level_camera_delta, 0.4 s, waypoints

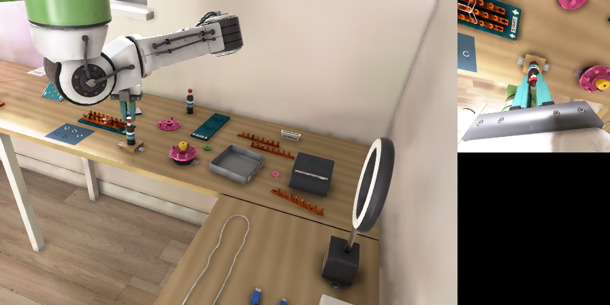R -299 562 1038, 0 100 0, 100 0 9, 16. Base. Camera 684, 4 55 84, 100 -7 0

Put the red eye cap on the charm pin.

R500501500500565500485 B500500500
